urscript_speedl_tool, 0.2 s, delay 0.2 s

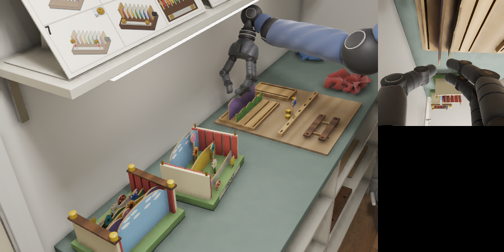R 116 648 1292, -28 83 -48, 83 -4 -56, 17, tips 0 -20 176, 15 19 178, -15 19 178. Base. Camera 1595, -4 52 85, 100 7 0

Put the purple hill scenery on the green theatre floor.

speedl(in_tool([0.037, -0.014, 0.058, 0.03, -0.04, -0.03]), a=5)
rq_move(227)
set_thumb([0.000, 0.000, 0.000])
set_index([0.000, 0.000, 0.000])
set_middle([0.000, 0.000, 0.000])
set_base([0.000, 0.000, 0.00])
